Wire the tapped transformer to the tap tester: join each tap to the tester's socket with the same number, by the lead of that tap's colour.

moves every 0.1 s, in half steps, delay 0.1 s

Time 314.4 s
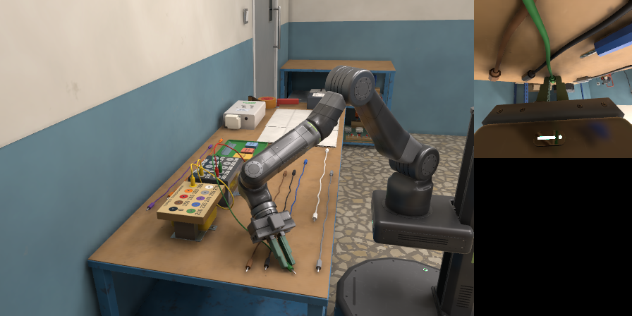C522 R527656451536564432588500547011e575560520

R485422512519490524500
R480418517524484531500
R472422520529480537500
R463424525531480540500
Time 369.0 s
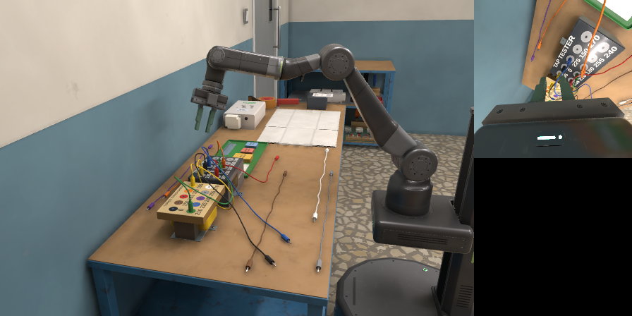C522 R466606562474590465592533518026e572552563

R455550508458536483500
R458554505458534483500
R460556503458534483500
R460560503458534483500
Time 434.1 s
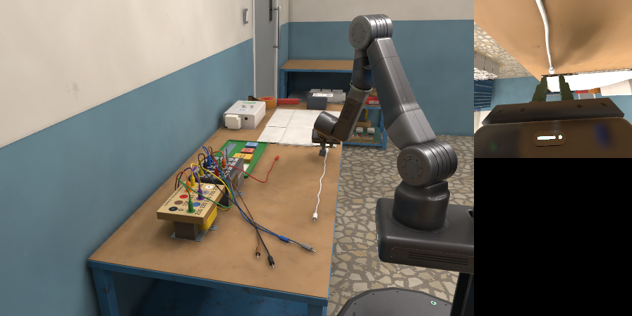C522 R589652644520564574403500526023e601531571

R500520504
R502508500
hold
hold
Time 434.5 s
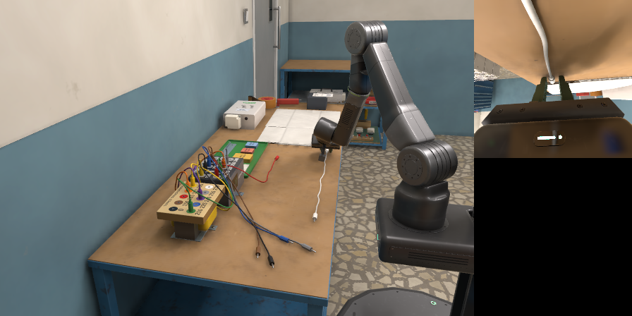C522 R590657645520564574403500526023e600535576

R502500500500500500477
hold
hold
hold
hold
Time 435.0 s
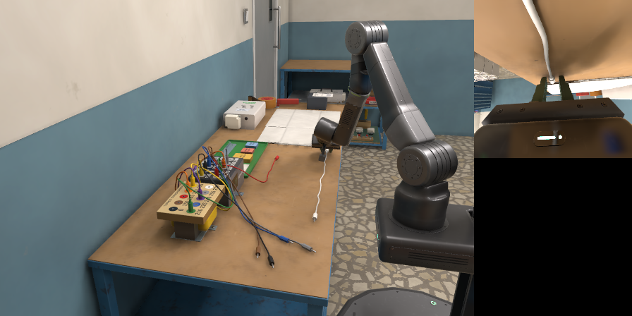C522 R590657645520564574403500526017e600535576

R502500498
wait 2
R498482498
R492460497
R477430491
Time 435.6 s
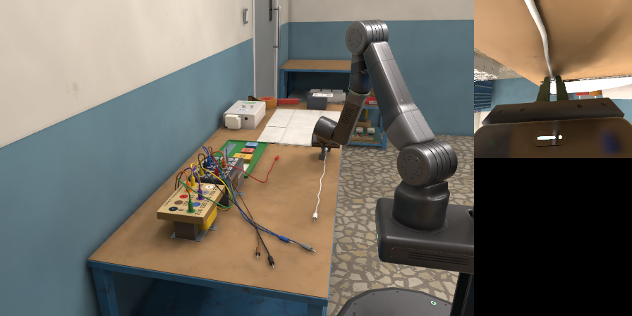C522 R589654646520564574403500526011e600534575

R462408484
R447400476
R434404468
R424414459498504504500
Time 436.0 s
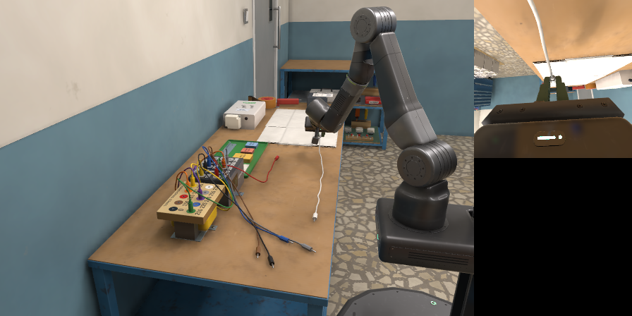C522 R580635642520564574403500526011e599524559

R420422453493508511500
R419436449484516518500
R419446447477522527500
R417458444472526534500
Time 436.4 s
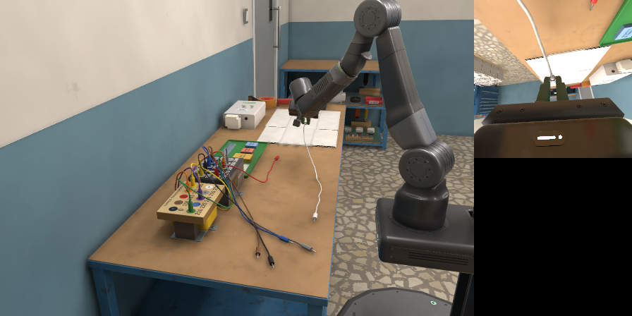C522 R562620632519572567406493534011e597518543

R416464442468530538500
R416468442467530540500
R414470440467530540500
R414472440467530540500
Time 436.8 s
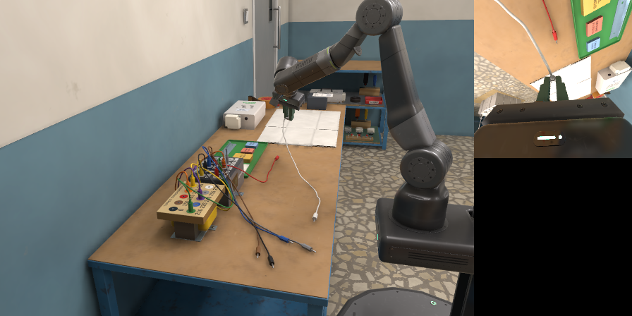C522 R544612620508589546420478556011e596517536

R412476440467530540500
R410480440469530540500
R410482440469530540500
R410486440467530540500
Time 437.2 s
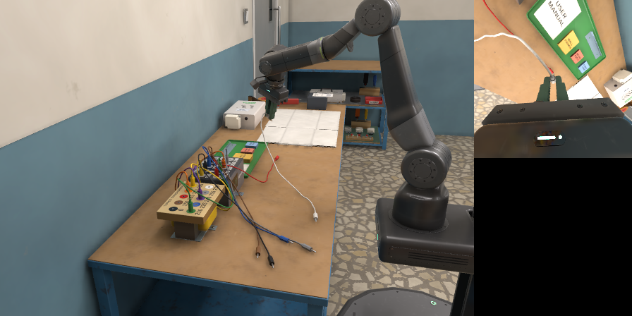C522 R524607607488596524442474577011e594517534

R410490440467532540500
R408496441466532538500
R408500441467530540500
R411508444469530540500
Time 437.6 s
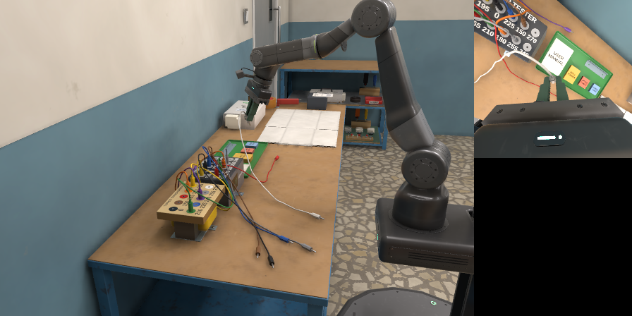C522 R503605594463593506468482593011e591518533

R413516446468530538500
R417532450472526534500
R426546457479522527500
R446558466488514516500
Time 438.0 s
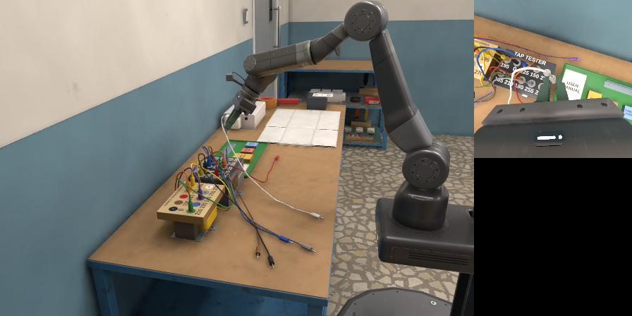C522 R484610582441580496489497599011e586520533

R465564476495508507500
R482558488
R493546495
R500530500500500502500
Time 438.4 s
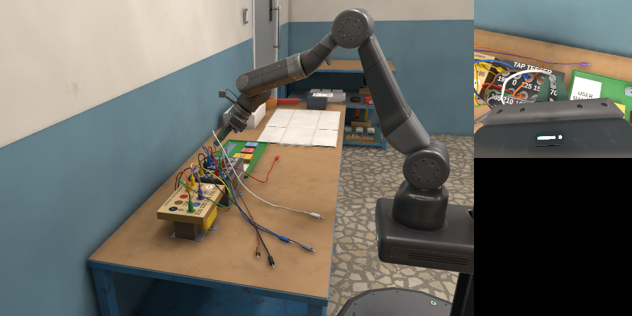C522 R477622577436577496495500600011e578524535

R502518500
R504506500500500500500
hold
R502498500
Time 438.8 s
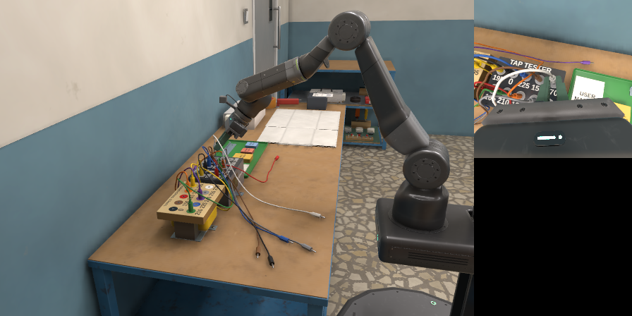C522 R477626577436577496495500600011e576526536

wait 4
R502500500
hold
hold
hold
R502500500
R502504500500500502500
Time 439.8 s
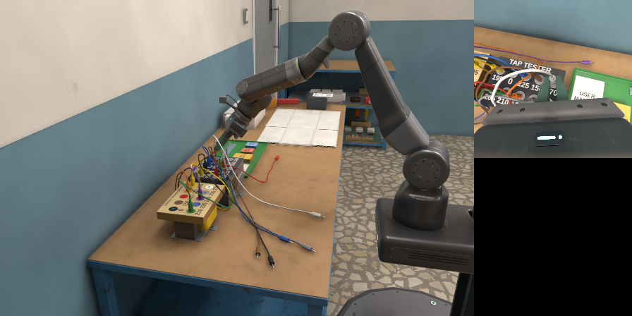C522 R477626578436577496495500600011e576526536

R502510498
R502512498
R502514498
R502518500
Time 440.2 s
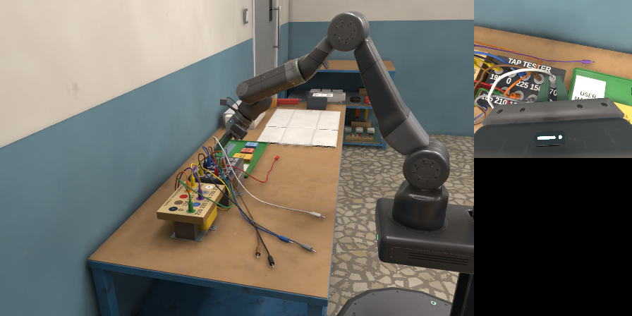C522 R477628577435576496495500600011e575526536

R502522500
R502524500
R502526500
R500532500
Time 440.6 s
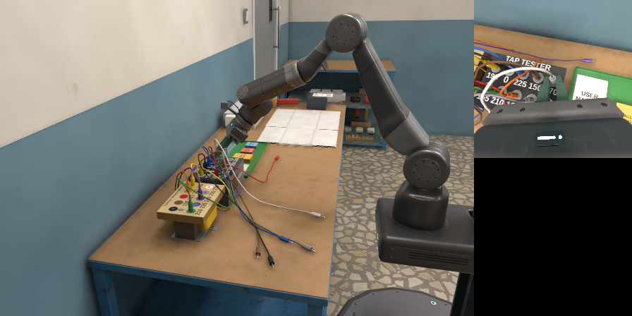C522 R477631577434575496494500600011e574527537

R500528500
R502522500
R502510500
R502496500
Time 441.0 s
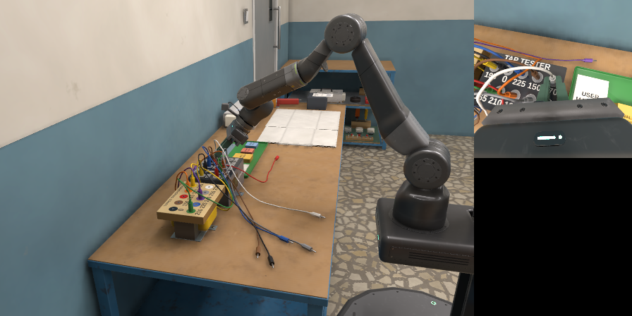C522 R477632577434575496494500600011e574528538

R502492500
hold
R502492500
hold
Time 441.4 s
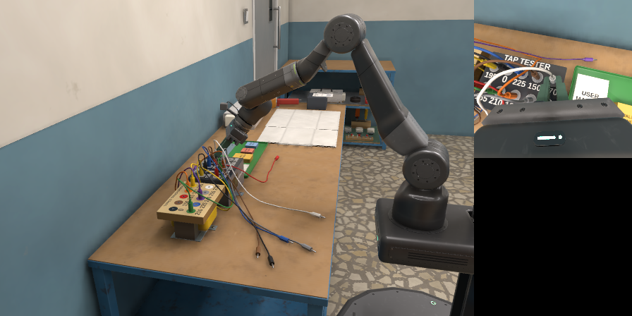C522 R477632577436576496494501600011e574528537

R502498500
hold
R502498500500500500500
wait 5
R502498500500500500515
hold
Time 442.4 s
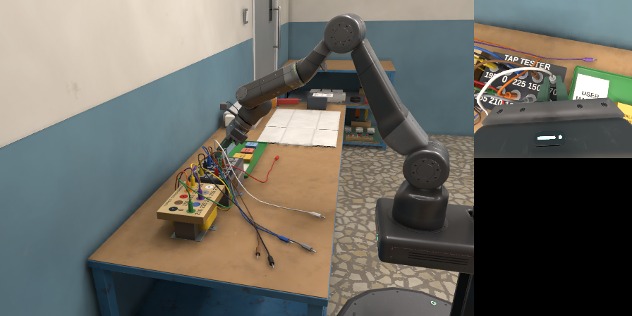C522 R477632577436576496494501600011e574528537

hold
hold
hold
hold
R510486499
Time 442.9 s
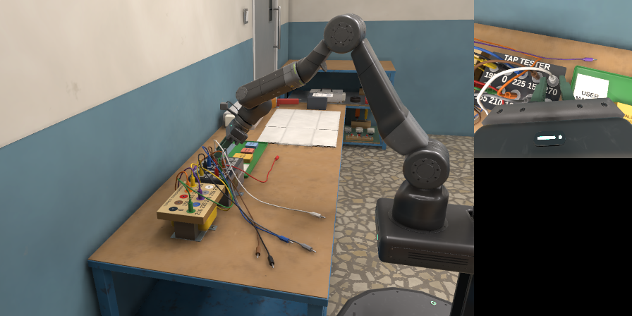C522 R477632578436577496494501600026e574528537

R522468499
R540448501
R555434501
R559420501502500500500
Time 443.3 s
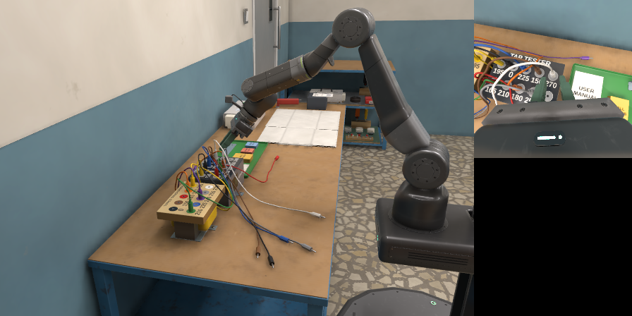C522 R483624578436576496494501600026e579524536

R555414501504498498500
R537410504507490493500
R515412504512480486500
R491422507522470479500
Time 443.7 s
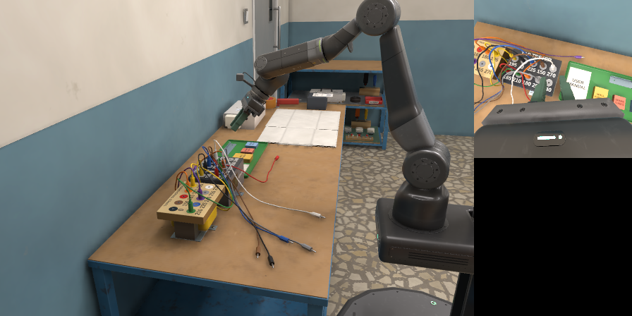C522 R492605579438579496489497599026e593516530

R473436509527464475500
R455458513531460472500
R446478517531460470500
R440502519531460470500
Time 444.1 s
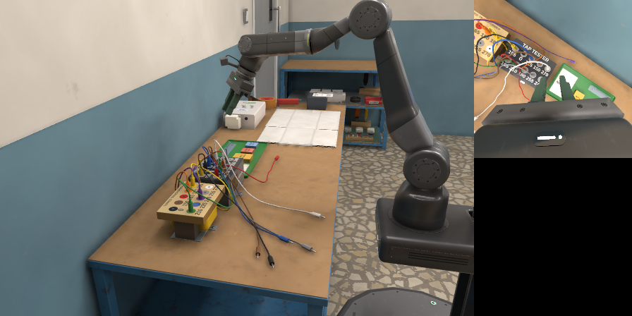C522 R485593581456590499461482590026e588518530

R438520522531458472500
R442536521531458472500
R446544521531458472540
R450550520531458472500
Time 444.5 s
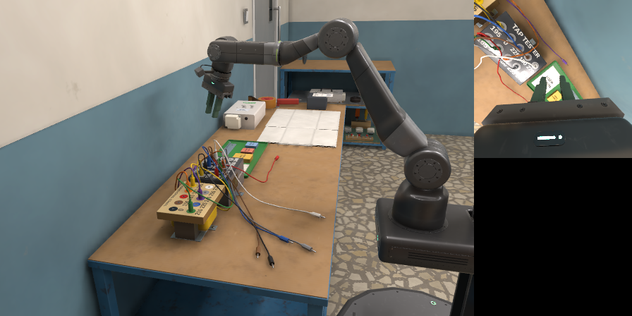C522 R472599586476597510431476568026e569530534

R454554520533458472500
R458558519533458472500
R462560519531460470500
R464564518531460470500
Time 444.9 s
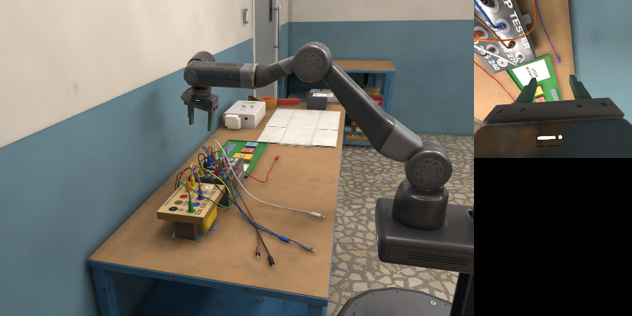C522 R462611591492596527409482537066e552546534

R468566520531460472500
R470572518527464477500
R474576515522472481500
R479578511515482490500
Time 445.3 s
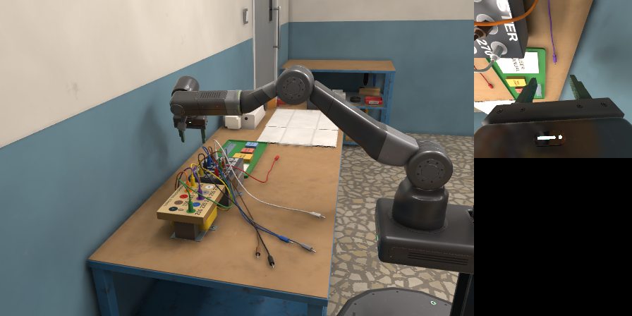C522 R455626595500589546400497508066e540561533

R487572508507492495500
R495552505
R498530502
R500512500
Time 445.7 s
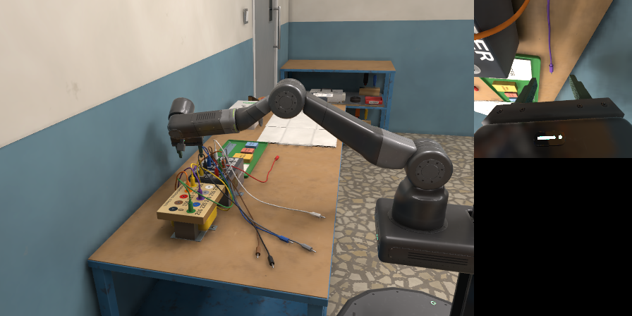C522 R452640596501587550400501502066e535571533

hold
hold
hold
R503504510500498500460
R504512520
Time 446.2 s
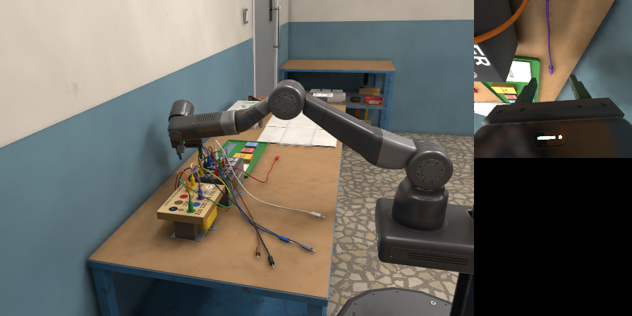C522 R452641596501587550400500502066e534572533

R508526529500500500500
R508536535
R506542534
R505544526
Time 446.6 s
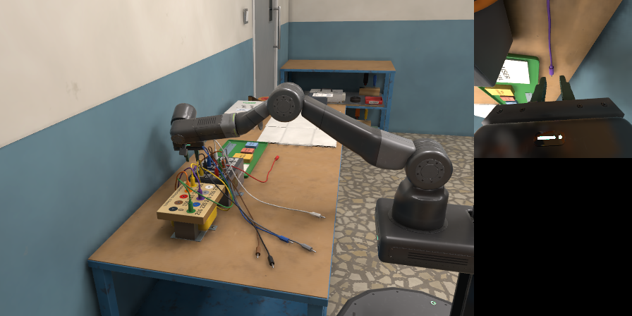C522 R453647602501587550400500501026e534575536

R504540516
R503532510500502502500
R502522504
R502514502500500500500
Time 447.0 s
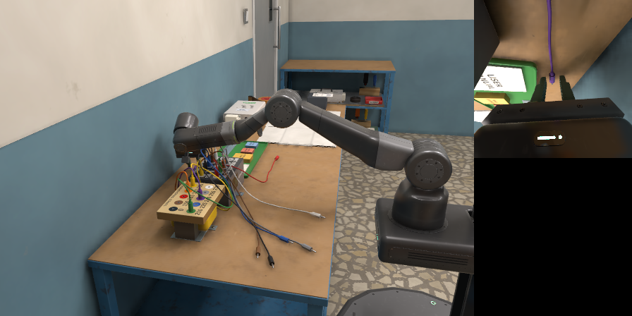C522 R453656606501587550400500502026e533580539

hold
R502502500
R502502500500500500474
hold
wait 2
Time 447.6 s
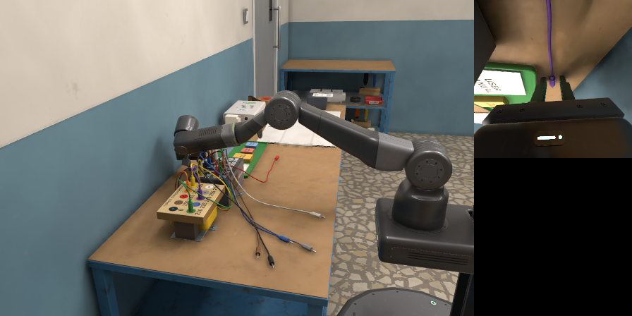C522 R453657607501587550400500502026e532581539

hold
hold
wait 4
R504484500
R506460497
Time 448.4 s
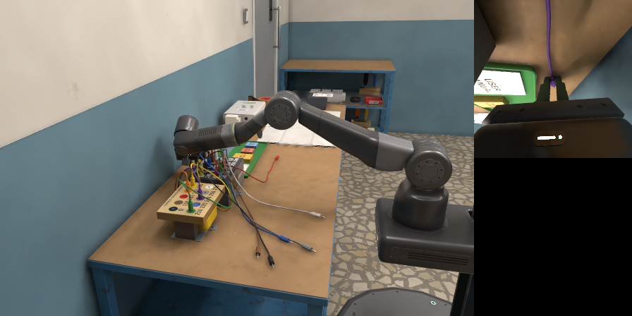C522 R453657607501587550400500502011e532581539

R509424493
R515400488498502502500
R520396483493506507500
R524406481487512512500
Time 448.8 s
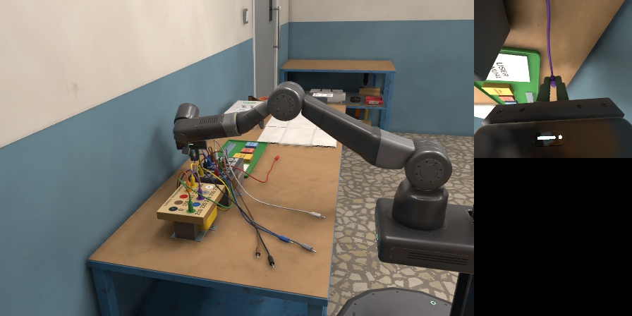C522 R455644606501587550400499502011e536572538

R524424479478520519500
R521438477471528526500
R521448475467532530500
R521452475466532532500
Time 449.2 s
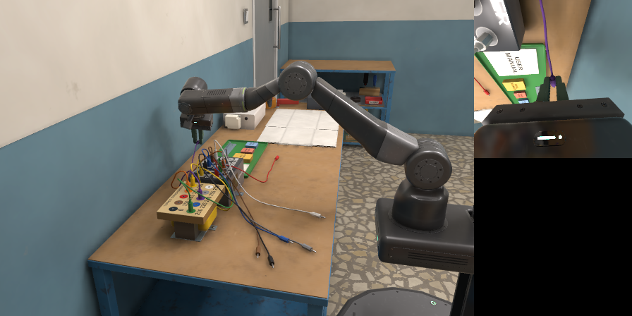C522 R459628602496592539402489514011e544558538

R523454475464532533500
R523454473464532533500
R525456471464534533500
R525456471465532530500
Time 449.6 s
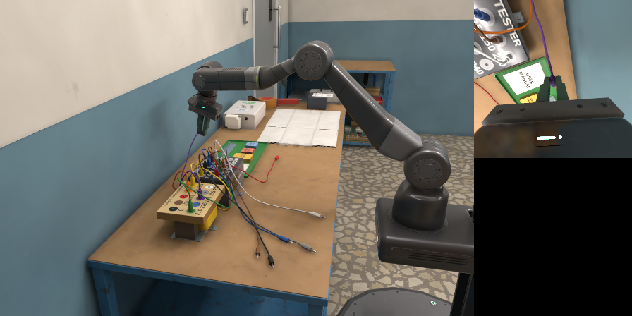C522 R464617596477596515415473546011e555544540

R527458471465532530500
R529460470466532532500
R533462470466532532500
R532464468464532533500
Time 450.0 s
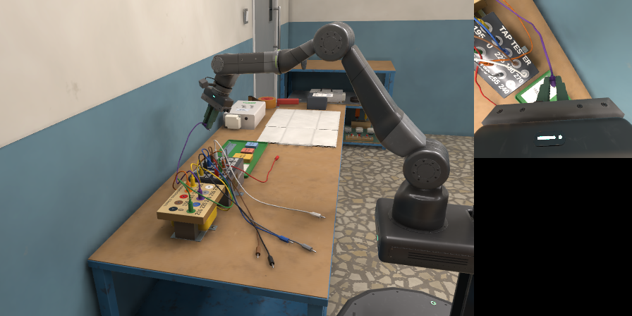C522 R469608590456590499437470572011e569531539

R535468470464532533500
R537472469466532532500
R539478469465532530500
R538486467465532530500
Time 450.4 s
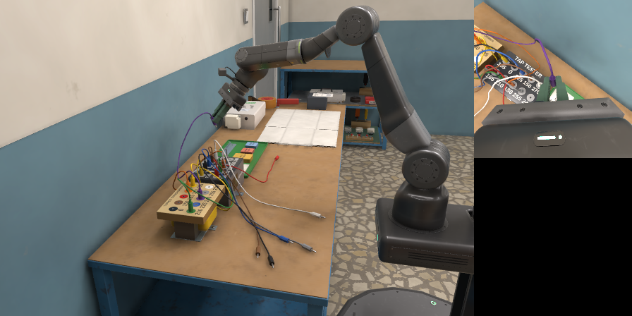C522 R476602583434574490464480591011e584522536

R541498469467530530500
R539512471471528528500
R536528478478520521500
R528538482485512512500
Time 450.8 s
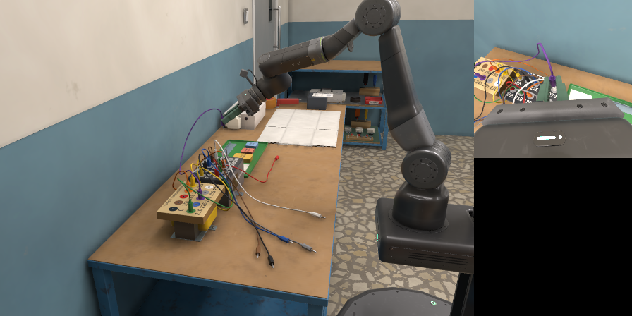C522 R484601578419558491486495599011e595516533

R519536488
R509526493498500502500
R505512495
hold
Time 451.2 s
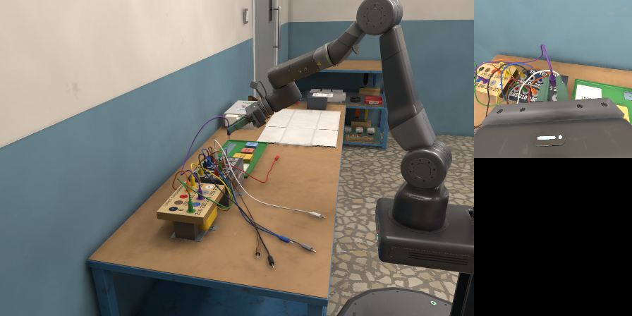C522 R489609574414550493494504600011e595516535

R502498498
hold
hold
R502510500
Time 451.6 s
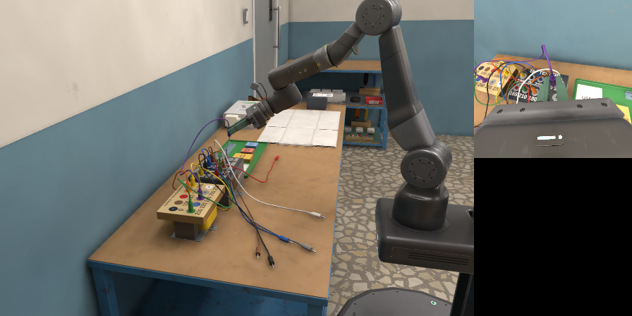C522 R489609574414550493494504600011e595516535

R502522498
R500540498
R500554498500502500500
R500554498
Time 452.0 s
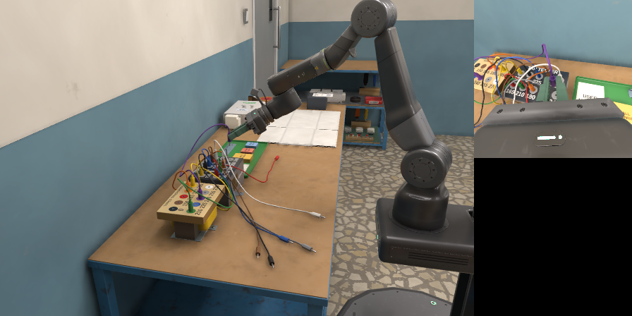C522 R489616574414550493494504600011e592518537

R502544496
R502528498
R502516498
hold
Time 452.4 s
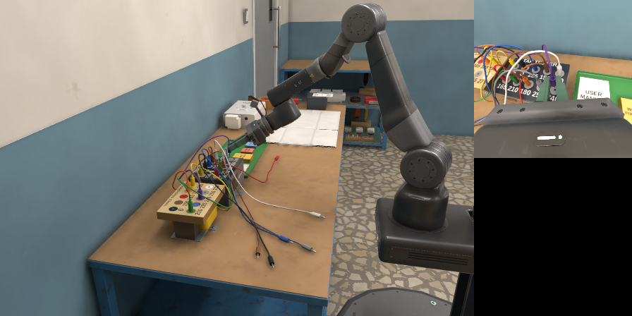C522 R489625574414550494495504600011e587521541

hold
hold
R502502500502498502500
R502506498504498503500
R502510498
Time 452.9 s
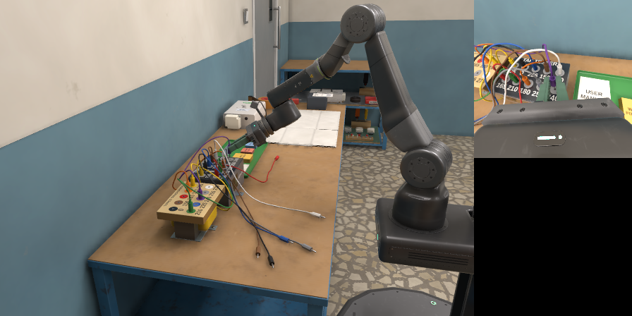C522 R489625574414550494494503600011e587522542

R502512498502500500500
R502514500
R500516498
R500522498
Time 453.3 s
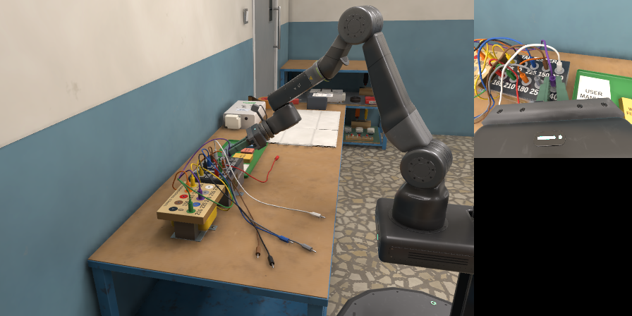C522 R489628574413549494494501600011e585523543

R500526498
R500528498
R500532498
R500526498
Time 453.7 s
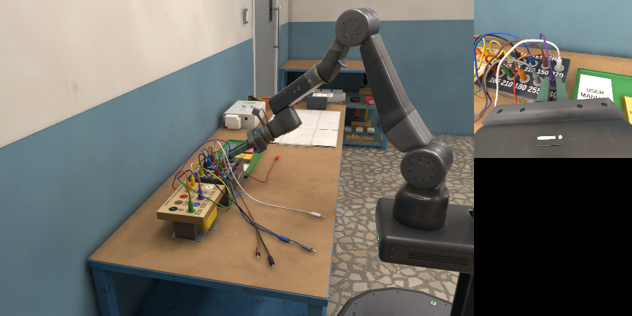C522 R489631574412548494494501600011e583525546

R500524498
R500510498
R500496496
R500494496
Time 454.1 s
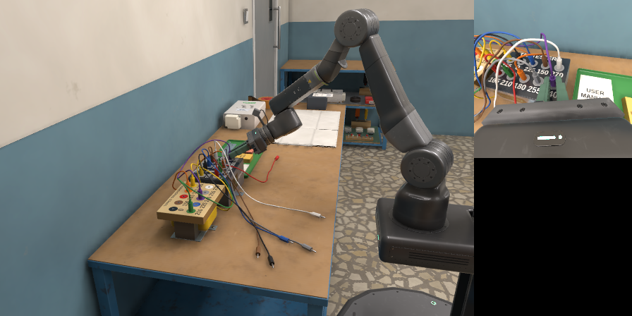C522 R489631574412547494494501600011e583525546

hold
hold
R502498498500500500500
hold
hold
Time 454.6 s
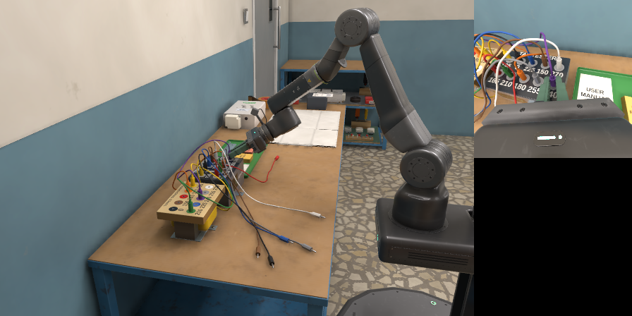C522 R489631574413550495494501600011e584524545

hold
hold
hold
hold
hold
R502498498500500500515
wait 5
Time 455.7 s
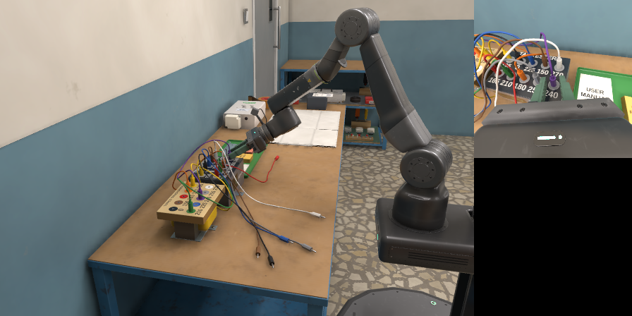C522 R489631574413550495494501600026e584524545

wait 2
R514490498
R530478500
R553466502
R568462500498500500500
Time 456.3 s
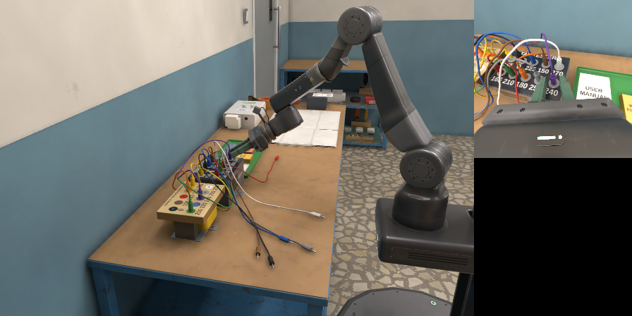C522 R492629574413550495494501600026e587523544

R578464495497502492500
R579470484494502481497
R569484471490506467500
R558496463489510457500
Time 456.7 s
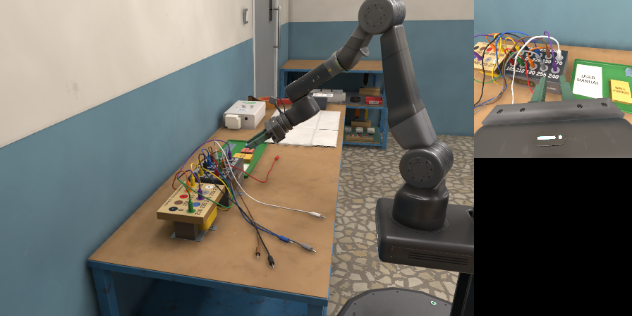C522 R507621573417555494495504600026e600515536

R545504458488512451500
R539506457486512447500
R535510454485514445500
R535514454485514445500
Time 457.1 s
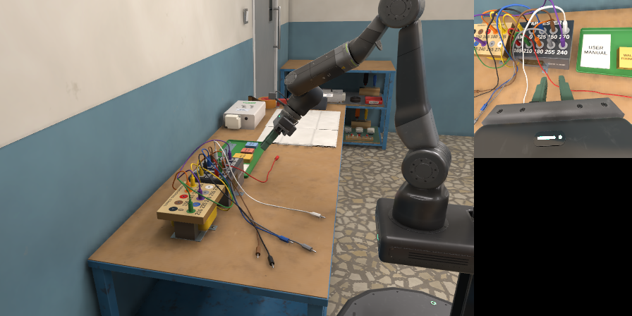C522 R518622564439579492506514599023e606511524

R532514450485514445500
R532514450485514445500
R530516448485514445500
R530516448485514445500
